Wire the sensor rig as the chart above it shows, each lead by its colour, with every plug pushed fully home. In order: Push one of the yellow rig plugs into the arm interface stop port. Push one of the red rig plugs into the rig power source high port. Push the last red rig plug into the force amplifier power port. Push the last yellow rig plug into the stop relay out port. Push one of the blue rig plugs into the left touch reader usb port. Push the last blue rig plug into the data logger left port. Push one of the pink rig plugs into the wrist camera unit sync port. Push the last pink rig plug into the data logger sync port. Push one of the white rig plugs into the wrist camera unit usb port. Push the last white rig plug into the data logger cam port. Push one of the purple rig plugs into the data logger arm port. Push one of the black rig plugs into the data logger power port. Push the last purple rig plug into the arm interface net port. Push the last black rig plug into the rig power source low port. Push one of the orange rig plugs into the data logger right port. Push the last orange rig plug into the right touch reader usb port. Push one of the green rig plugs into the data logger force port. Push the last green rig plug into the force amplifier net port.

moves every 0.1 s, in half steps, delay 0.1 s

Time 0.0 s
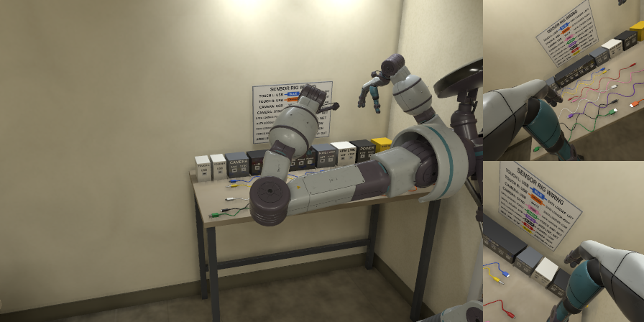C521 R662617727501600500470500595119t521486652i530630654m506630655e736650670 L560630612500600500529500404119t521514652i530370654m506370654e519631498

hold
Li499500500m500502500
Li497500500m500524498
Li494500500m500554482
Li493500499m502567454
Lm503550448
Lm502522462
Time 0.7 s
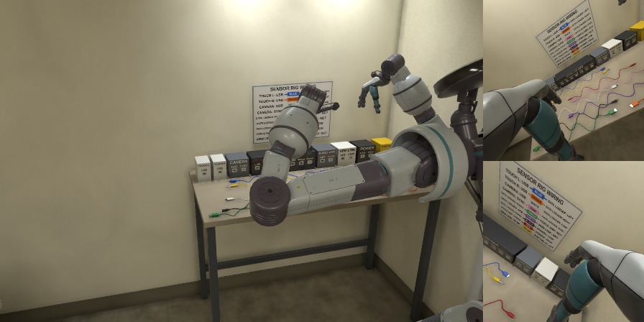C521 R662617727501600500470500595119t521486652i530630654m506630655e736650670 L560630612500600500529500404090t521514652i523373654m507434624e519631498

hold
Lm500502492
Lm500501494
Ri499500500m500498500
Ri497500500m500476498
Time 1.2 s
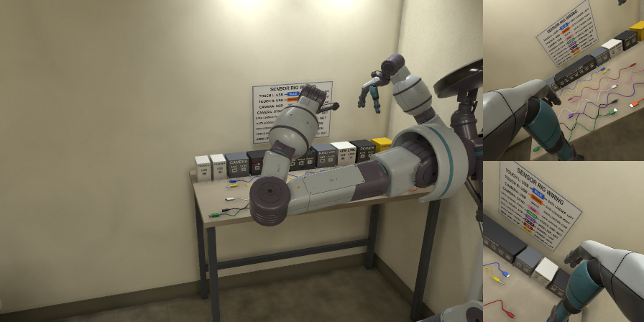C521 R662617727501600500470500595119t521486652i530630654m506630655e736650670 L560630612500600500529500404083t521514652i522375654m508446594e519631498

Ri494500500m501446482
Ri493500499m502433454
Rm502450448
Rm502478462
hold
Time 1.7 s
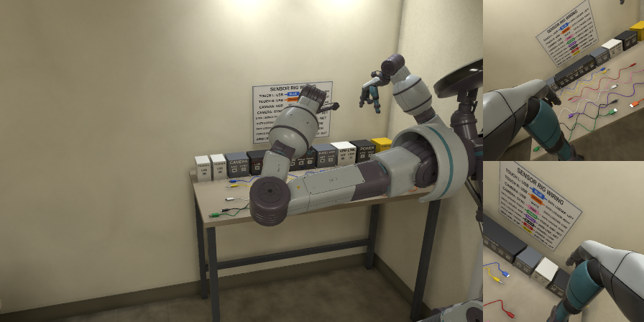C521 R662617727501600500470500595085t521486652i522626654m508557607e736650670 L560630612500600500529500404083t521514652i522375654m508446593e519631498

Rm501498492
Rm500499494
B501502499
B503506496
B506512491
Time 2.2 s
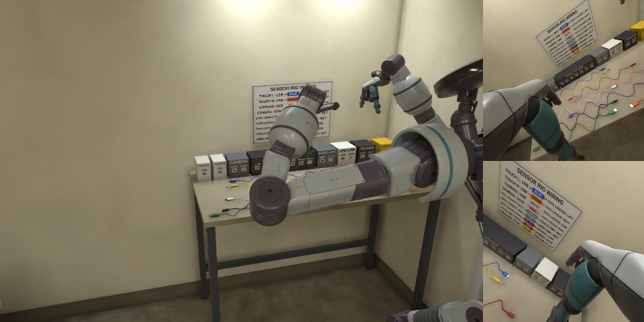C521 R662617727500600500470500595083t521486652i522625654m508554593e736650670 L560630613500600500529500404083t521514652i522375654m508446593e519631498

B509518487
B513524483
B515529480
B517532477
B518535475
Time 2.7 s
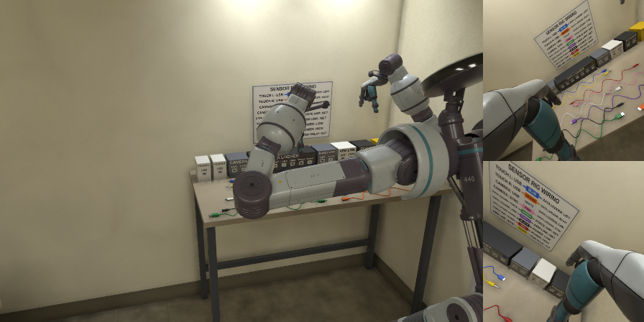C521 R661617731500600500475500597083t521486652i522625654m508554593e732650669 L552630622500600500523500403083t521514652i522375654m508446593e507631509

B520536474
B520537474
B520537474
B518535475
B517532477
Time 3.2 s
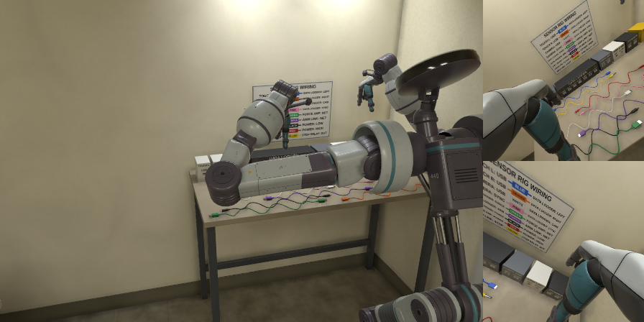C521 R659618737500600500484500599083t521486652i522625654m508554593e725650669 L541630640500600500514500401083t521514652i522375654m508446593e486631530

B515528480
B513524483
B510519486
B507513490
B503507495
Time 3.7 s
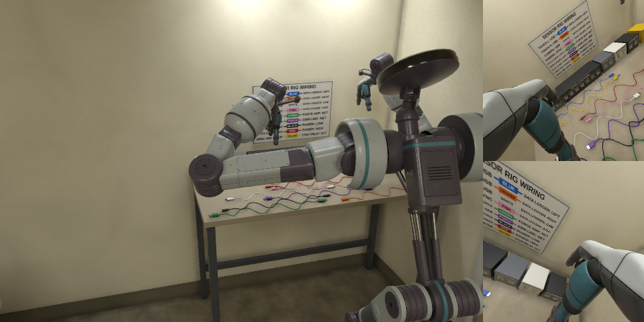C521 R659618742501600500491500600083t521486652i522625654m508554593e720650670 L534630652500600500508500400083t521514652i522375654m508446593e472631548

hold
hold
hold
hold
hold
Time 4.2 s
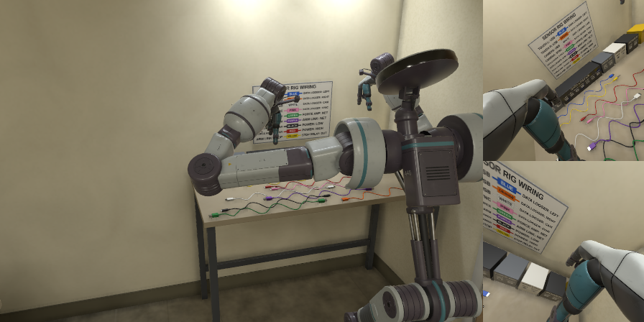C521 R659617742500600500491500600083t521486652i522625654m508554593e719650670 L535630652500600500507500400083t521514652i522375654m508446593e470631550

hold
hold
hold
Re508496499
R500504500e515492497 L500502500
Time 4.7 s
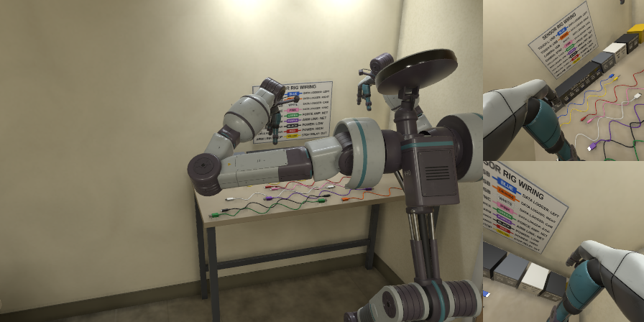C521 R659617742501600500491500600083t521486652i522625654m508554593e719650670 L534630652500600500507500400083t521514652i522375654m508446593e470631550

Re514492493 Le501502498
Re508492491 L500502500e504502498
R500502500e505492488 L500502500e505500497
Re506490484 L500504500e507500495
R500504500e509486481 Le508500494
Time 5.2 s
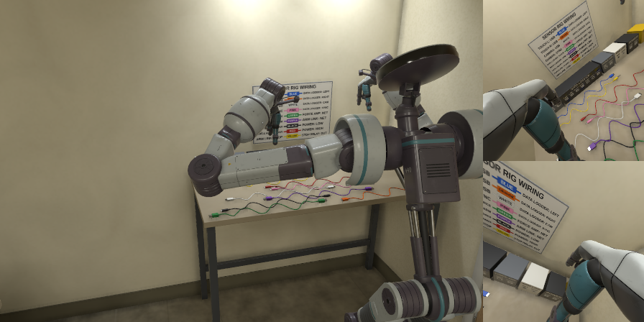C521 R659618742501600500491500600083t521486652i522625654m508554593e722647668 L534630653500600500507500400083t521514652i522375654m508446593e471631549

R500504500e510482477 L500504500e509500492
Re509482474 Le512496489
Re509478471 Le512492486
Re510476469 L500502500e513490485
Re509474468 Le513490485
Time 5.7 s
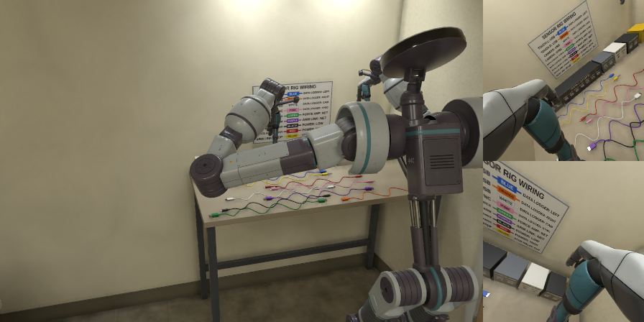C521 R659618742501600500491500600083t521486652i522625654m508554593e724643662 L534631653500600500507500400083t521514652i522375654m508446593e473631547

Re507472467 Le513488482
Re509470465 Le513484482
Re506470466 Le513482482
R501502498e505472470 L500500500e512484484
R501500498e502476473 Le509488487
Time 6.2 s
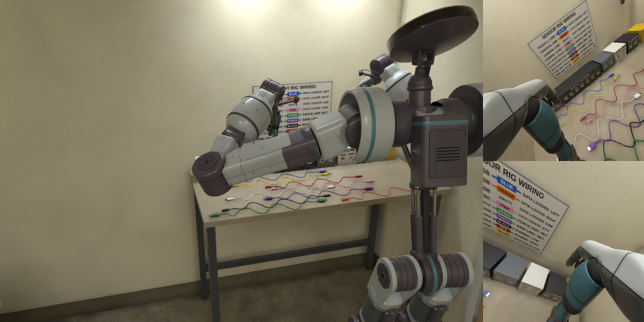C521 R659618742501600500491500600083t521486652i522625654m508554593e726635654 L534631653500600500507500400083t521514652i522375654m508446593e476627542

R500500500e503480479 L500498500e508490491
R500498500e500482484 Le505492494
R500496500e501488490 L500496500
hold
hold
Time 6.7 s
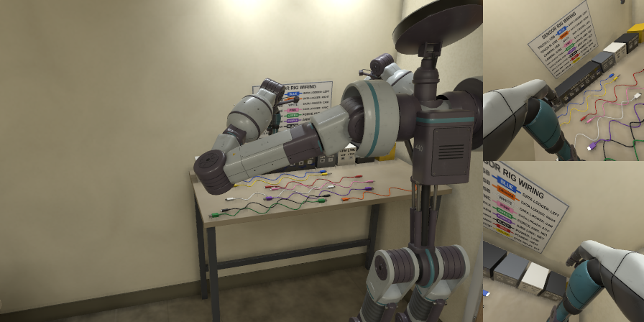C521 R659618742501600500491500600083t521486652i522625654m508554593e726630649 L534630653500600500507500400083t521514652i522375654m508446593e478625540

L500498500
hold
hold
Rt500501500i499498500 L514514515t500499500i499502500
Rt500505501i499494500 L531534532500498497500t500495501i499506500
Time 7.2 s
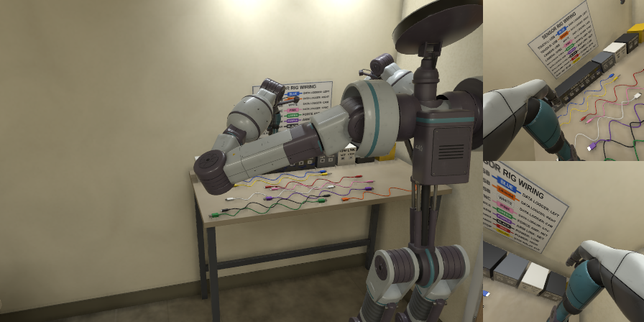C521 R659618742501600500491500600083t521486652i522625654m508554593e726630649 L535631653500600500508500400083t521514652i522375654m508446593e478625539

Rt500508501i500492500 L548552549500498494500t500492501i500508500
Rt500510501i500493499 L555560558501498493500t500490501i500507499e534562561
Rt500511500 L560564565502498491500t500489500
Rt500511500i500495499 L563566565504498493500t500489500i500505499
Rt500511500i500493500 L563568565502498494500t500489500i500507500
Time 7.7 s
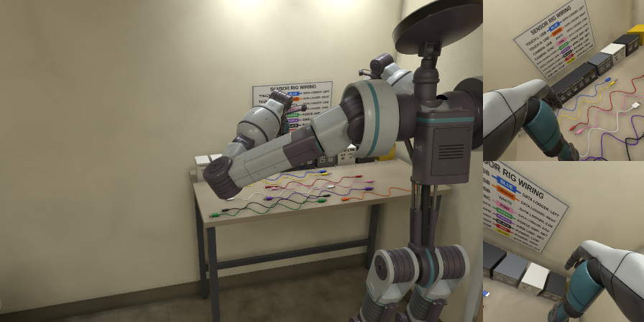C521 R659618742501600500491500600063t522500653i522612655m508554593e726630649 L548645667506600500509499400063t522500653i522388655m508446593e484635552

Rt500510500i500490496 L564570563502496494500t500490500i500510496
Rt500510497i501489491 L563568565502496491500t500490497i501511491
Rt501511490i502490486 L563568565502498491500t501489490i502510486
Rt502511483i503491484 L564566566504498493500t502489483i503509484
Rt502509483i502491489 L564566566504496493500t502491483i502509489
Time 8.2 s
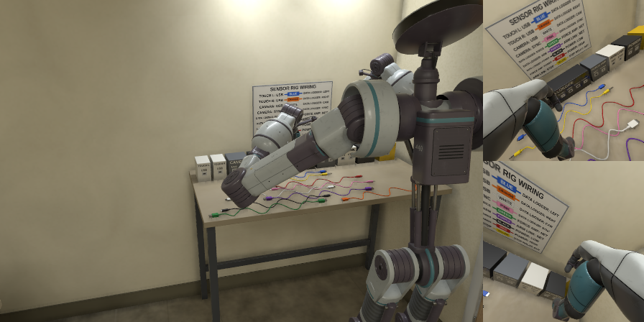C521 R659618742501600500491500600037t522517647i523596643m508554593e726630649 L564662683512599500511499401037t522483647i523404643m508446593e499652568

Rt501507489i501491495 L566564567504496493500t501493489i501509495
Rt500508495i501490499 L565564569504496493500t500492495i501510499
R500500500t500509499i501495500 L565564569504498493500t500491499i501505500
Rt500508500i501495500 L566564567504498493500t500492500i501505500
Rt500506500i500497500 L563566565504496493500t500494500i500504500
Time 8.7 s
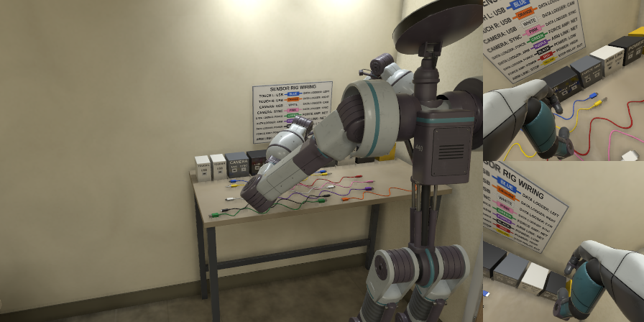C521 R659618742501600500491500600018t524530633i526583635m508554593e726630649 L582679701519598502513499401018t524470633i526417635m508446593e516664580

Rt500501500i500497500 L558566561504496493500t500499500
Rt500501500 L551566552502498494500t500499500i500502500
Rt500502500 L542562544502498494500t500498500
Rt500500499i500498499 L529552533t500501500
Rt501503498i501495498m500500497 L522538524503498497500t501498499i501503499m500500499
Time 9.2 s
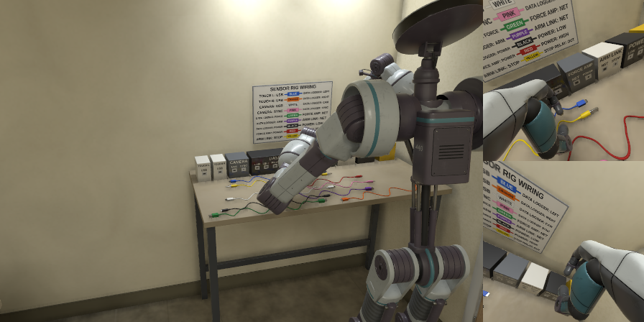C521 R659618742501600500491500600012t524535633i526580635m508554593e726630649 L596695715524597503515499401011t524465633i526420635m508446593e532671588

Rt500499500i500499500m500501500 L510520513t500499500i500500499m500499500
Rt500502500i500498500m500500499 Lt500499499i500501499
Rt500500501i500503501m500500502 L498502499t500499500i500499500
Rm500500501 Li500499501
hold
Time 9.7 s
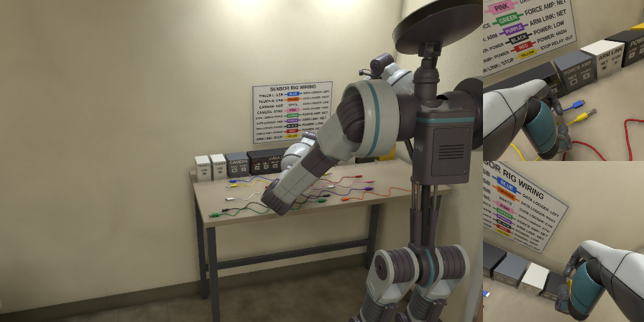C521 R659617742501600500491500600010t524536633i526579635m508554592e726630649 L598699717525597504516500401010t524464633i526421635m508445593e536673589

hold
hold
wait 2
L504502501500492500500
L510506503500484500500
L517510504500478500500
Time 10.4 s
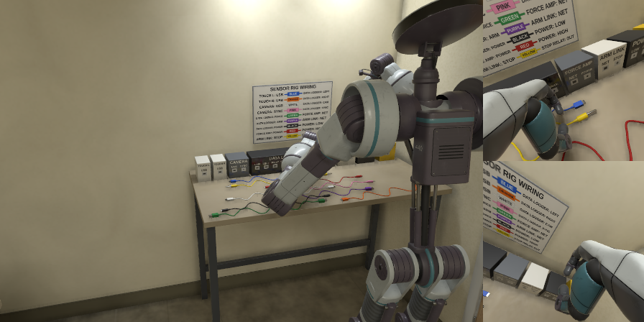C521 R659617742501600500491500600011t524536633i526580635m508554593e726630649 L598699718525597505519500402011t524464633i526420635m508445593e536673589

L519512506502472501500
L523512507502468501500
L522512508502466501500e547520506
L518512507500470500500
L515516505500476500500
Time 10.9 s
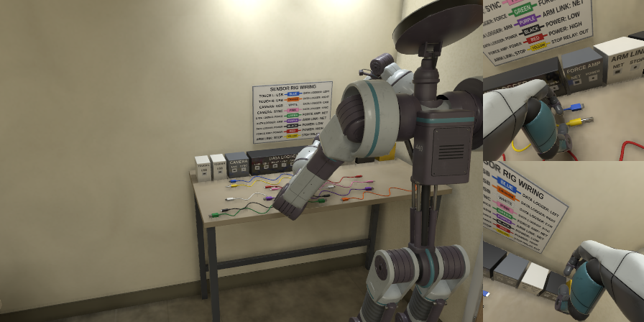C521 R659617742501600500491500600011t524536633i526580635m508554593e726630649 L603702720524596512544500410011t524464633i526420635m508445593e547679590

L510520503
L504522501500494503500
L500516500
hold
hold
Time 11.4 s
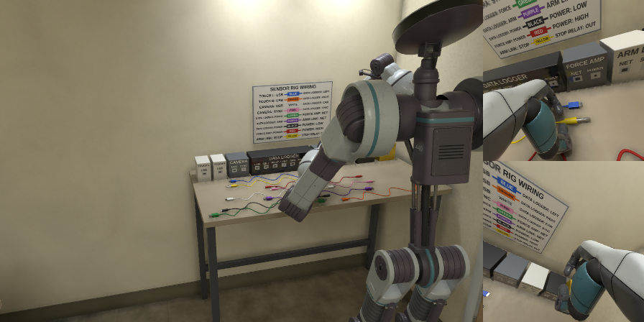C521 R659617742501600500491500600011t524536633i526580635m508554593e726630649 L604706720522597513552500414011t524464633i526420635m508445593e553681590

hold
L501502498
L500506500
L500508500
L500508500
L500508500
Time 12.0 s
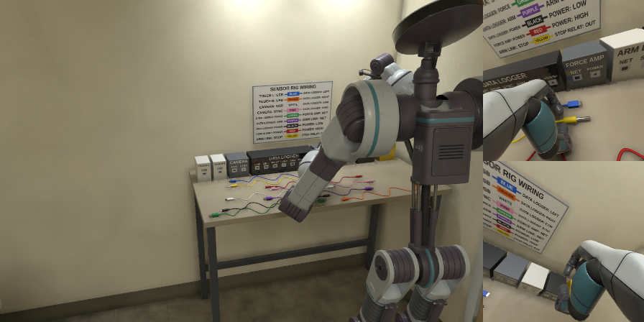C521 R659618742501600500491500600011t524536633i526580635m508554593e726630649 L604707720522597513552500414011t524464633i526420635m508445593e553681590

L500510500
L500500500
hold
hold
Li499500500
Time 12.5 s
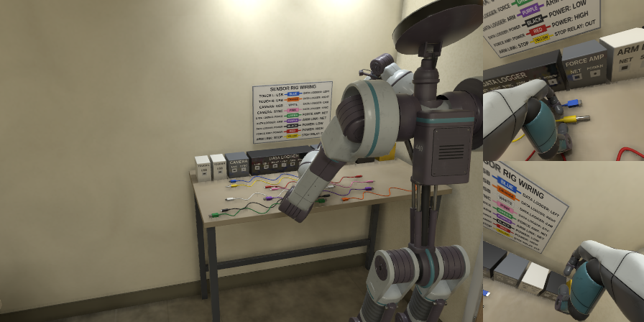C521 R659618742501600500491500600011t524536633i526580635m508554593e726630649 L604708720522597513552500414010t524463633i526420635m508445593e553681590

hold
hold
hold
L501500498t500499500i500502500
Lt500496500i501505500
hold
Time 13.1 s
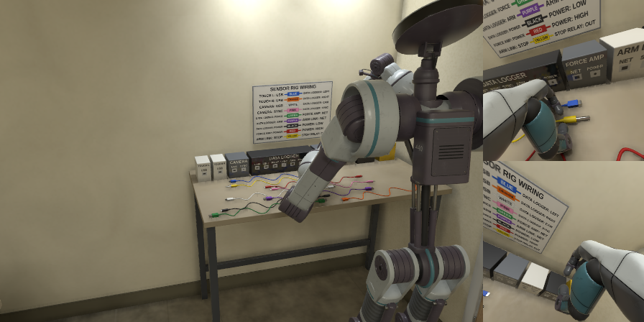C521 R659617742501600500491500600011t524536633i526580635m508554593e726630649 L604708720522597513552500414010t524463633i526420635m508445593e553681590

Li501505500
Lt499498500i500505500
Lt499498500i500505500
Lt500497500i500505500
Lt500497500i500505500
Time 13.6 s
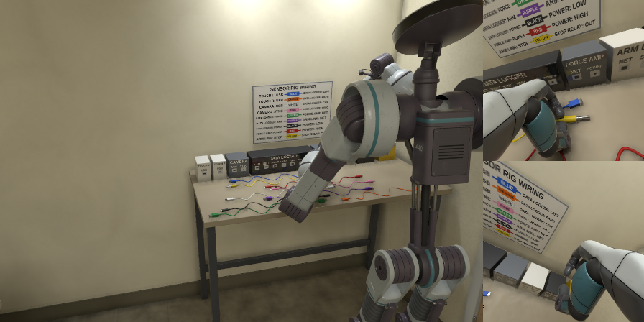C521 R659617742501600500491500600011t524536633i526580635m508554593e726630649 L605708720522597513552500414002t524459633i527428636m508445593e553681590

Lt501496500i501505500
Lt500499500i500502499
L501500498t501495498i501506497m500500497
Lt501491496i502509495m500501496
L500500500t501490495i502510495
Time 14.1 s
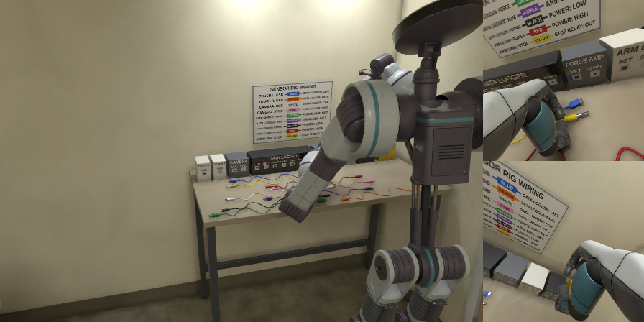C521 R659617742501600500491500600011t524536633i526580635m508554593e726630649 L605707720522597513552500414000t524456633i527432635m508445592e553681589

Lt501489495m500500496
Li501509495m501500496
Lt502490495m501500496
Lt502489495m500500496
Lm500500496
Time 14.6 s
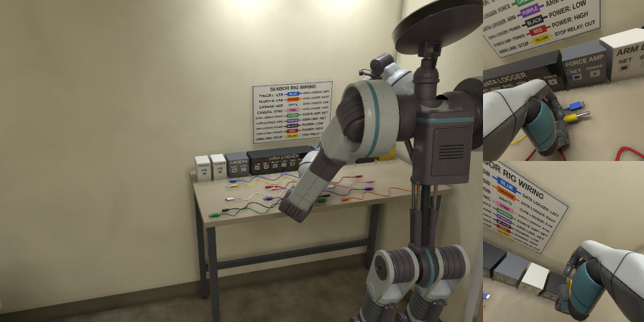C521 R659617742501600500491500600011t524536633i526580635m508554593e726630649 L605707720522597513552500414000t523455633i528435634m509446586e553681589

Lm500500496
Li502509495m500500496
Re490508499
Re466526497 Lm500499498
Re446538496
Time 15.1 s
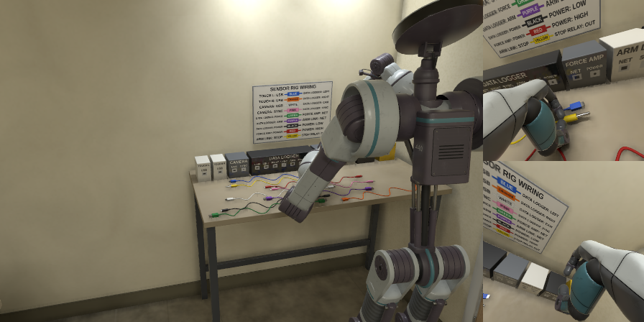C521 R659617742500600500491500600011t524536633i526580635m508554593e726630649 L605707720522597513552500414000t523454633i528435634m509446580e553681589

Re437540493
R497500500e434536494
Re431534494
Re430530492
Re428526491
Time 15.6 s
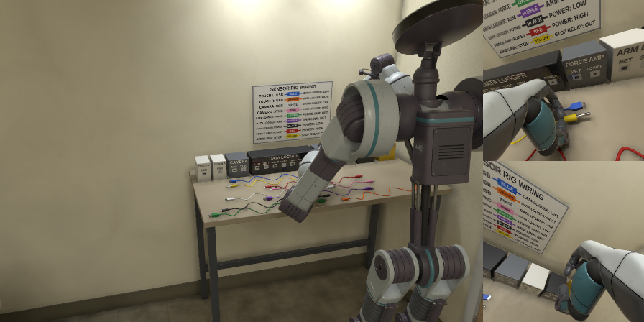C521 R659617742499600500491500600011t524536633i526580635m508554593e710640647 L604707720522597513552500414000t523454633i529435635m509445579e553681589

Re444518494
hold
hold
hold
hold
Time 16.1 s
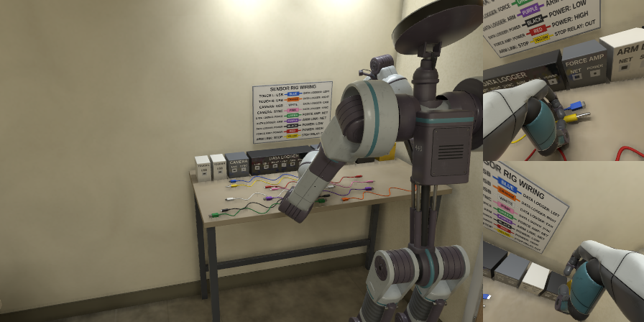C521 R659618742500600500491500600011t524536633i526580635m508554593e700644646 L604707720522597513552500414000t523454632i529435635m509445579e553682590

hold
hold
R511510481e535510490 L504482501
R525522458500500503500e574520479 L511462502500496497500
R539532439499502507500e588536465 L526444504497486497500
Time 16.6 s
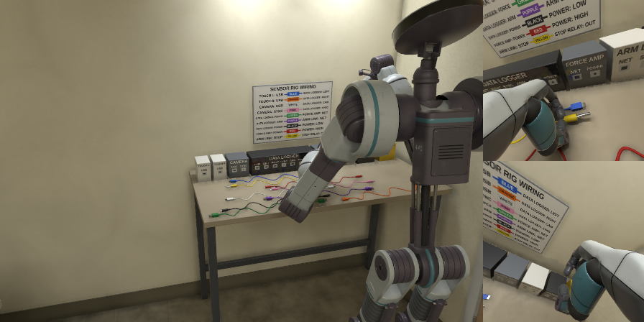C521 R659618741500600500491500600011t524536633i526580635m508554593e702644646 L605707720522597513552500414000t523454633i529435635m509445579e553681590

R547538427499502510500e570552452 L540442506495474496500
R549544418498502511500 L550442509494466498500e562488554
R549544416498502511500 L556446511493462496500e550472567
R546544416497502510500 L559456514493460496500e537458574
R549544416498502509500 L558470513494460495500e547464565
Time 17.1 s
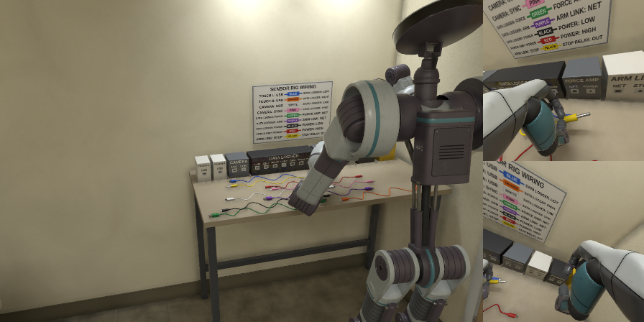C521 R670628722493600501493499600011t524536633i526580635m508554593e719658633 L615692721523596515569495428000t523454633i529435635m509445579e564678600

R550546414498502509500 L559482511494460495500e569476549
R553548414497502510500 L563488509494462495500
R552544415497502510500 L565490511495462493500
R552544415498502509500e578534409 L562496511497460495500
R550546414498502509500e616516402 L560506510497460495500e582478528
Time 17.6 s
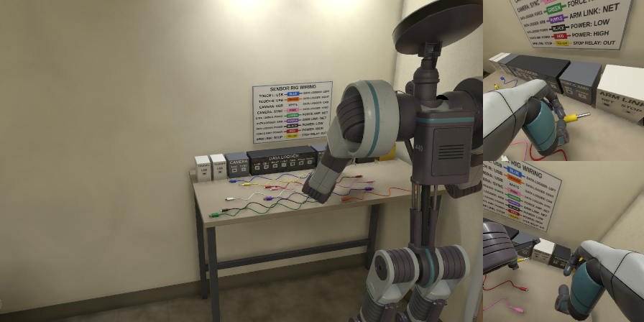C521 R682639701484599501496499600011t524536633i526580635m508554593e729674612 L630687725524595519589486456000t523454633i529435635m509445579e581672612

R552544412497502510500e603514396 L562506511498460493500e561468537
R548544417497502510500 L562510511498462493500e546460542
R541538425498502509500 L559510511498462493500e542454544
R534532437499502507500 L555510513498462493500e547456538
R529526451498502506500 L555510513499462492500e552458532
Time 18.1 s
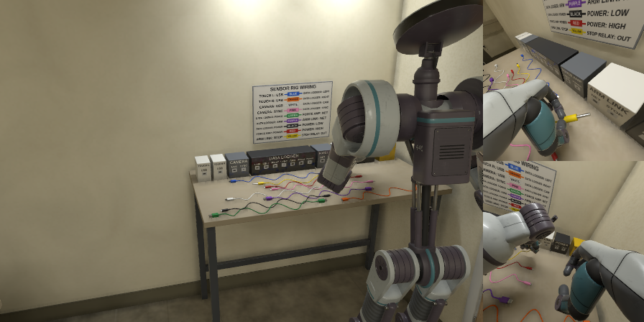C521 R694650680477597501498499600011t524536633i526580635m508554593e748680586 L646689728522594525597480490000t523454632i529435635m509445579e597664621

R519518472 L553510509501466493500e546462526
L546508508501470493500e537464524
L535508509500478494500e531470519
L523508507498484496500e524478512
L514502502500490497500e513486506
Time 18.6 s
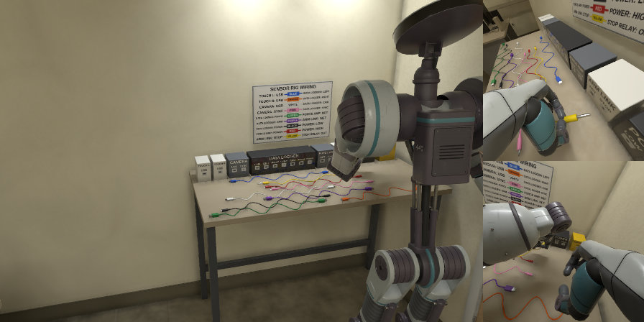C521 R698654673475597500499500600011t524536633i526580635m508554593e750683576 L658692730520593531595473518000t523454632i529435635m509445579e608655628

Le503496503
hold
hold
L499498502
hold
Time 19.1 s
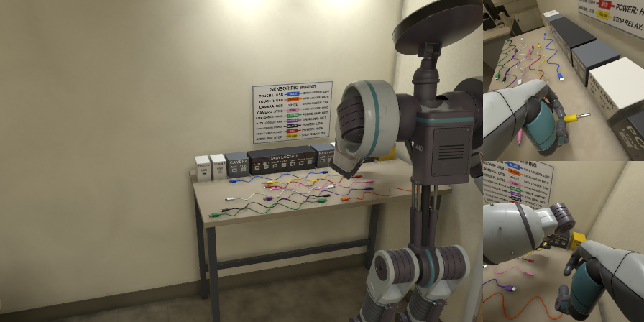C521 R698654673475597500499500600011t524536633i526580635m508554593e750683577 L660692731520593532593472522000t523454632i529435635m509445579e610653629

hold
hold
hold
L498508509496496499500
L494518516491492498500e510470519
R500500500 L492524525489488498500e511454530
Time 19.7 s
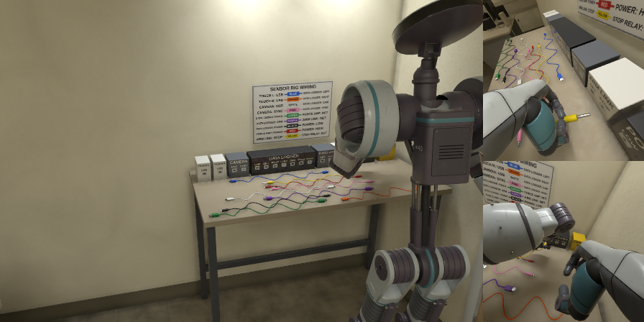C521 R698654673475597500499500600011t524536633i526580635m508554593e750683577 L660693731520593531593472523000t523454632i529435635m509445579e610652629

L489526528487486497500e514444533
L491524526487488497500e521444531
L490516523490490497500e522446527
L493512518494494498500e517458520
L493504515e507472517
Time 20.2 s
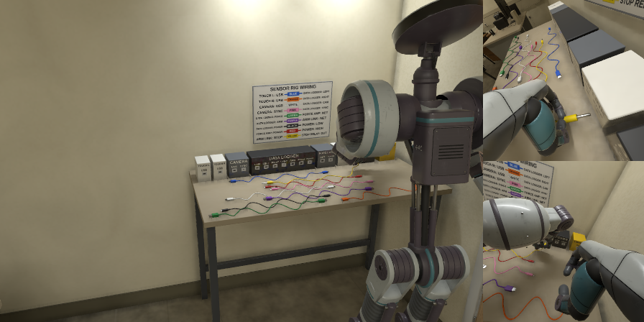C521 R698654673475597500499500600011t524536633i526580635m508554593e750683577 L658699737519595523589473536000t523454632i529435635m509445579e615639637

L495500509e503486508
L498500506500500500500e502496504
hold
hold
L500498500
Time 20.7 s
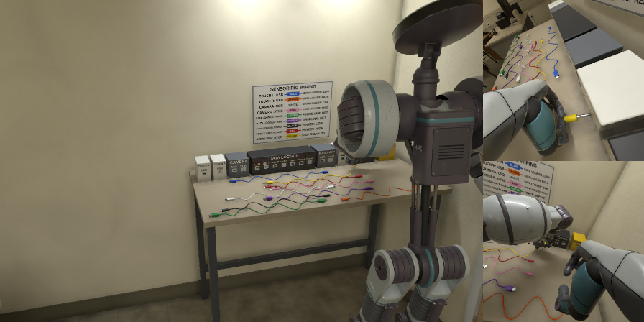C521 R698654673475597500499500600011t524536633i526580635m508554593e750683577 L657700740519596522589474537000t523454632i529435635m509445579e616635639

hold
hold
L499500502
L499500504e498490506
L499500504e496486507
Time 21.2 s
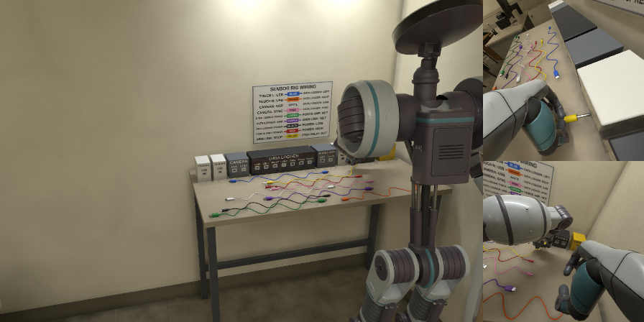C521 R698654673475597500499500600011t524536633i526580635m508554593e750683577 L656700740519596522589474537000t523454632i529435635m509445579e616635639

L498500506e496484507
L498498506e499486507
L498500506e499486507
L499500504e500492506
hold
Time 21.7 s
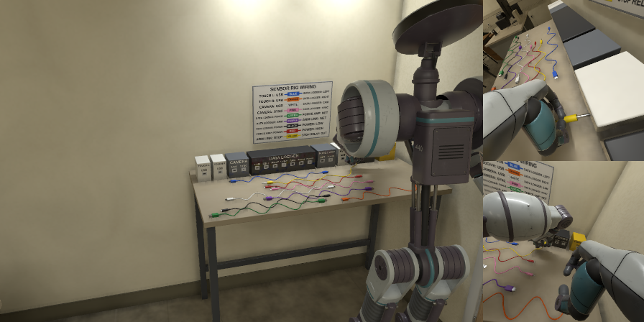C521 R698654673475597500499500600011t524536633i526580635m508554593e750683577 L656700741519596522589474537000t523454632i529435635m509445579e616631641

hold
hold
L503496503
L506494502
L507490504e500486506
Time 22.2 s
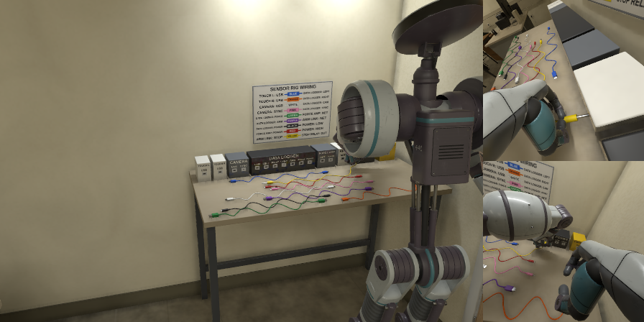C521 R698654673475597500499500600011t524536633i526580635m508554593e750683577 L656700742519596522589473537000t523454632i529434635m509445579e616631641

L507492504502502501500e496486507
L502494507504502501500e493490505
L501498508504504501500e492494503
L497498513506506500500e486496504
L497500513507508501500e483500504
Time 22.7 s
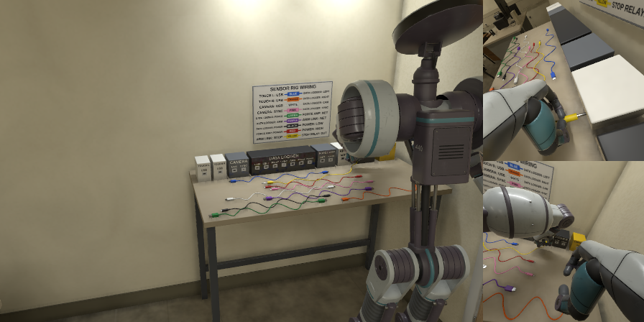C521 R698654673475597500499500600011t524536633i526580635m508554593e750683577 L657698743519595524590473535000t524453632i528434636m509445579e615628642

L496498517509508502500e482500503
L497500519509510502500e486498504
L496502517e488496505
L495498515504504501500e493490505
L497500516e502484504
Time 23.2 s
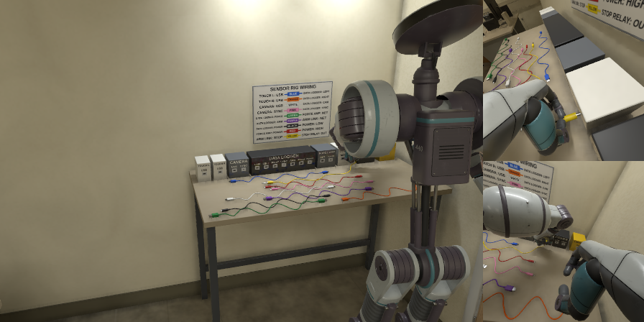C521 R698653673475597500499500600011t524536633i526580635m508554593e750683577 L657698746519594528592473528000t523453632i528433636m509445579e612628643

L497496516e506480505
L497498516e509480505
L496498517e509480505
L494498516e512480505
L495498515e510482503
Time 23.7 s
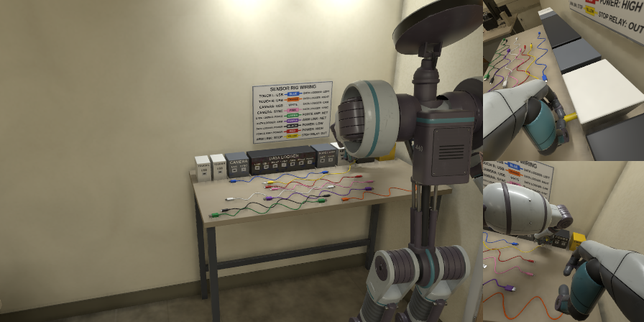C521 R698654673475597500499500600011t524536633i526580635m508554593e750683577 L656699748519594529592473527000t523453632i528433636m509445579e613624645

Le509486502
hold
hold
L495498509t503491496i502512493m500499500
L498498506t502495497i501507495m500500503
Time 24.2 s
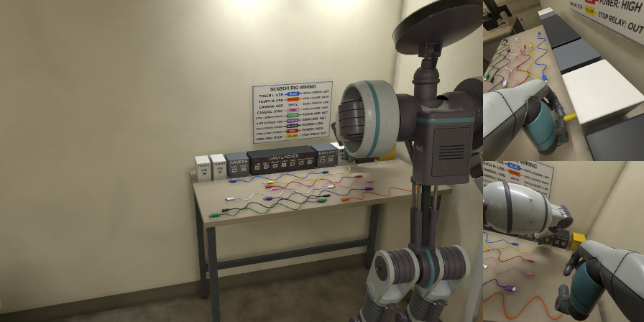C521 R698653673475597500499500600011t524536633i526580635m508554593e750683577 L656698748519594529592473527000t523452632i528432636m509445579e613623645

L497498503t502503500i500497498m500502508e490490505
L499498502t502509501i499490499m500501509e489488506
Lt502510502i499489499m500500508e490490505
L500500500t502510502i498491500m500499507
L500500500t501505501i499497501
